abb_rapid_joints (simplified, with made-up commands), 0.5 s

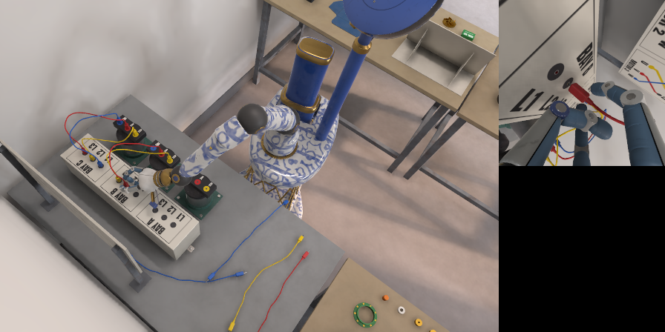R joints 14 38 -21 102 -97 26 133, 537 -434 172, 26 -81 -52, 16 -50 85, 33, tips 0 28 102, 20 12 147, -20 11 147. Torso joints 512. Base. Camera 963 143 1488, -47 -13 -87, -42 91 8
MoveAbsJ [13.6,38.2,-20.7,101.9,-96.5,26.3,133.4], v10, fine, tool0;
g_MoveTo 33.4;
Set_thumb [0.0,28.4,102.5];
Set_index [19.9,11.5,146.7];
Set_middle [-20.1,10.9,146.5];
Set_torso [512.1];
Set_base [0.0,0.0,0.0];

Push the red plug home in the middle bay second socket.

MoveAbsJ [25.2,33.2,-10.7,98.7,-70.6,20.1,95.7], v100, fine, tool0;
g_MoveTo 33.0;
Set_thumb [0.0,28.3,102.2];
Set_index [19.7,10.9,146.4];
Set_middle [-20.8,10.5,146.2];
Set_base [0.0,0.2,0.0];
